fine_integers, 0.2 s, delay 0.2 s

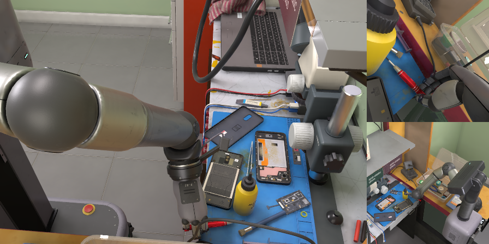R 484 -180 23, 5 2 -100, 23 -97 -1, 6, tips 13 29 104, 20 48 105, 5 48 105, -9 36 47. Camera 487 -531 654, -6 71 -70, 100 9 0
48437,-18018,2331,-31099,-3546,-753,611,1327,2922,10418,2013,4771,10542,506,4815,10507,-862,3553,4668

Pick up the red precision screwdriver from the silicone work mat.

48440,-18001,2319,-31097,-3554,-748,1249,1310,2572,10455,2014,5173,10564,513,5206,10560,-860,3556,4660
